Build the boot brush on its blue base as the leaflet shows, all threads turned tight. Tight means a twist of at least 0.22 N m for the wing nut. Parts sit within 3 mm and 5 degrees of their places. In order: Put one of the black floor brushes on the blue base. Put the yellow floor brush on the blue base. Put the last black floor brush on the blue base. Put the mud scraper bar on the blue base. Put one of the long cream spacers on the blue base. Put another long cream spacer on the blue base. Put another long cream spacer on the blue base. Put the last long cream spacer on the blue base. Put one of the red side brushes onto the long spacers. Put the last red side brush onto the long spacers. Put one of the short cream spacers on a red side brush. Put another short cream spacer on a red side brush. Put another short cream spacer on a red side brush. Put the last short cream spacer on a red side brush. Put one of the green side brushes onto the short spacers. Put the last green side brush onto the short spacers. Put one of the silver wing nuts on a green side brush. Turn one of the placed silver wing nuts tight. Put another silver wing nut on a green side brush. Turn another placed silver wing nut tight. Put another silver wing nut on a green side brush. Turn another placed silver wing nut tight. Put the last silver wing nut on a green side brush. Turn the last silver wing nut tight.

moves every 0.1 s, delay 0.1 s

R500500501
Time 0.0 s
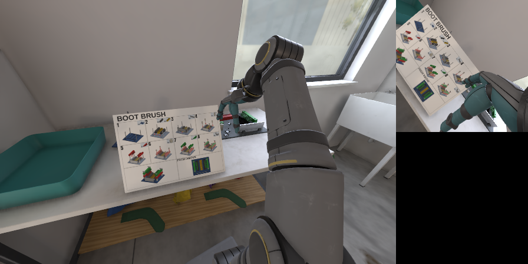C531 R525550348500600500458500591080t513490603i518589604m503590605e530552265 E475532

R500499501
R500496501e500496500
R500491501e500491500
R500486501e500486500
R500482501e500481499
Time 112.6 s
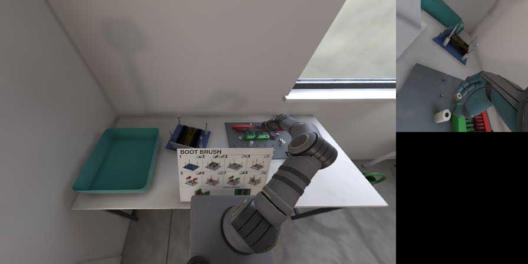C549 R584665379498600498414500551030t512518605i520560606m505560605e583582304 E500550

hold
hold
R499500500
hold
hold
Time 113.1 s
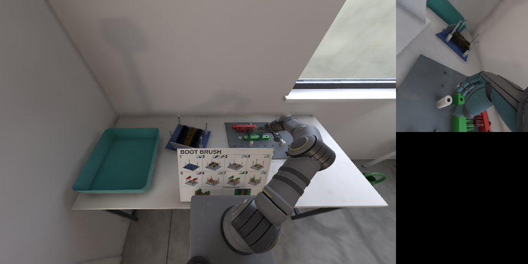C549 R589667379500600500413500550030t512518605i520560606m505560605e585586305 E500550

hold
hold
R499500500
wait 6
R499509498
R498518496
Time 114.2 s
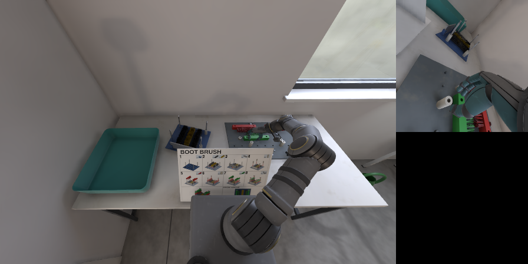C549 R589667379500600500413500550030t512518605i520560606m505560605e585586305 E500550

R498523496
R499520498
R499513500
hold
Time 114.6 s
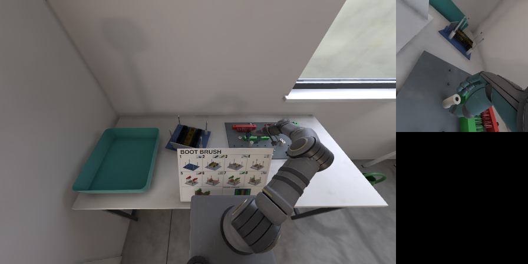C549 R588674378500600500413500550030t512518605i520560606m505560605e586589305 E500550

R500501500
hold
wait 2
Rt500504500i500496500m500497500
Rt500506500i500493500m500495500
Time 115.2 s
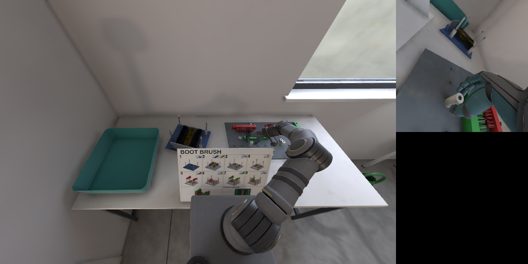C549 R588675378500600500413500550028t512519605i520560606m505560605e586590305 E500550

Rm500495500
Rt500505500i500493500m500494500
Rt500504500i500493500m500494500
Rt500505500m500494500
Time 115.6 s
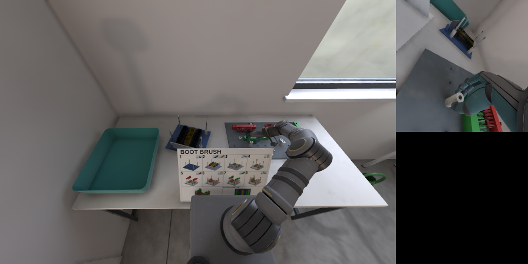C549 R588675378500600500413500550016t512524605i521552606m505554606e586590305 E500550

Rt500501500i499497499
Rt501506498i499496498m500499499
Rt502509497i499495498m500499498
Rt502508498i499496499
